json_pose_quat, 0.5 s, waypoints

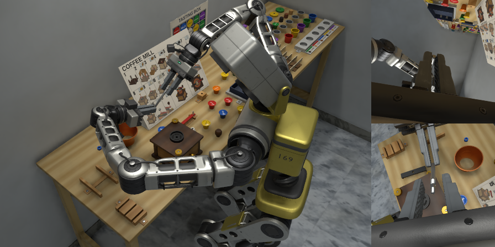R 405 -28 294, 35 61 -71, 87 -50 -1, 28. L 440 33 234, -47 -82 -31, 87 -50 0, 6. Base. Camera -89 894 1140, 30 -65 -70, -91 -41 0
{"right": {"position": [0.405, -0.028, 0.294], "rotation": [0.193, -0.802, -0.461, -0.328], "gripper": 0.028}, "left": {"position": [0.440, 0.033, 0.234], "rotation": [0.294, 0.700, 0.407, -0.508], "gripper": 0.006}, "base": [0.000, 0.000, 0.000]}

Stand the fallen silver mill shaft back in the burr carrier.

{"right": {"position": [0.412, -0.016, 0.280], "rotation": [0.189, -0.800, -0.463, -0.332]}, "left": {"rotation": [0.294, 0.700, 0.406, -0.509], "gripper": 0.000}}
